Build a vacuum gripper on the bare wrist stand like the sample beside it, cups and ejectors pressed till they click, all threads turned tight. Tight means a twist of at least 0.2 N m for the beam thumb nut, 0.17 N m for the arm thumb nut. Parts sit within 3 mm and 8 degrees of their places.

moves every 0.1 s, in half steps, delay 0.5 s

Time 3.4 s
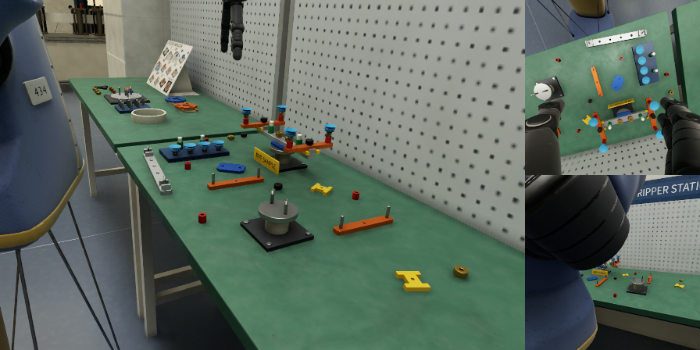C522 R480522523499600499481500598152t500408677i515590678m485590678e483418413

R497498501
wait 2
R497500501e505498503
Re509496505
Re512494504
Re512494504
Re513492505
Re513492505
Re515490506
R497500501e517488507
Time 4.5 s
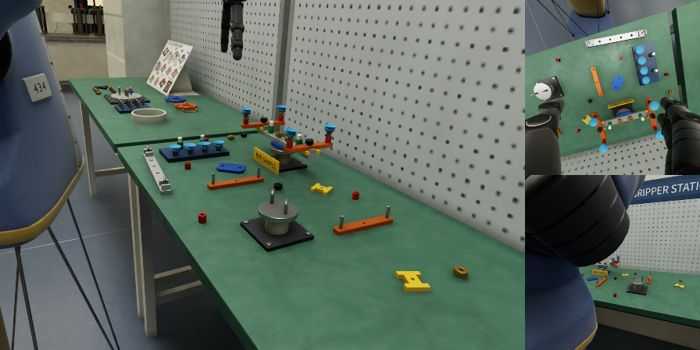C522 R480523523499600499481500598152t500408677i515590678m485590678e484417413

Re517486507
Re519486508
Re519484508
Re519484508
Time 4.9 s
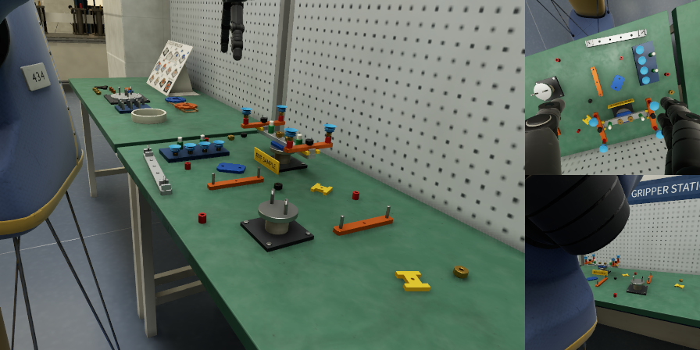C522 R480523523499600499481500598152t500408677i515590678m485590678e486415414

Re519486508
Re518484510
Re518482510
Re518484510
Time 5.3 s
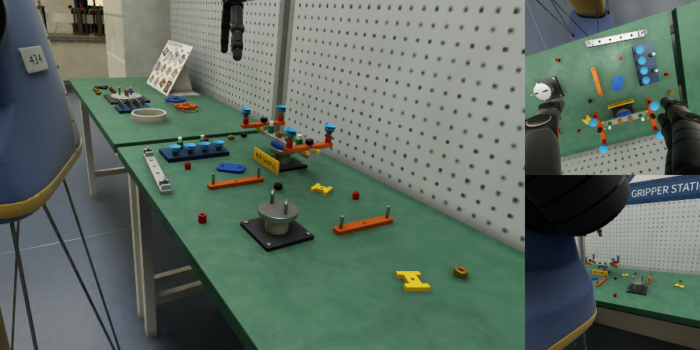C522 R480523523499600499481500598152t500408677i515590678m485590678e489412415

R497500501e518486510
Re518486510
Re518484510
Re515484510
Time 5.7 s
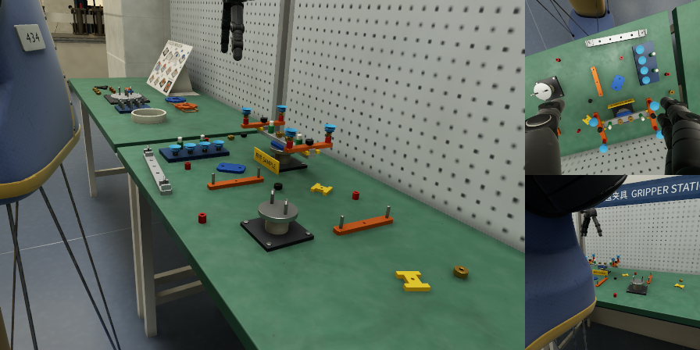C522 R480523523499600499481500598152t500408677i515590678m485590678e492407417

Re515484510
R497498501e515486510
Re515486510
Re515486510
